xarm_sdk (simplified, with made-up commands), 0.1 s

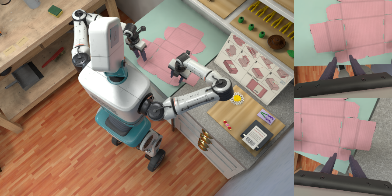R 369 -135 58, 0 16 -99, -1 -99 -16, 50. L 372 138 58, 0 -16 -99, -1 -99 16, 50. Base. Camera -258 -545 1530, 26 30 -92, 58 -81 -10
right.set_servo_cartesian([368.6, -134.8, 57.9, -170.8, 0.0, -0.9])
right.set_gripper_position(332)
left.set_servo_cartesian([372.2, 137.8, 58.3, 170.9, 0.2, -0.6])
left.set_gripper_position(332)
base.move(0.0, 0.0, 0.0)

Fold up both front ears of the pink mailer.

right.set_servo_cartesian([367.7, -148.8, 52.6, -163.6, 0.1, -0.9])
left.set_servo_cartesian([370.8, 151.8, 52.9, 163.8, 0.1, -0.6])
base.move(-0.1, -0.1, 0.0)
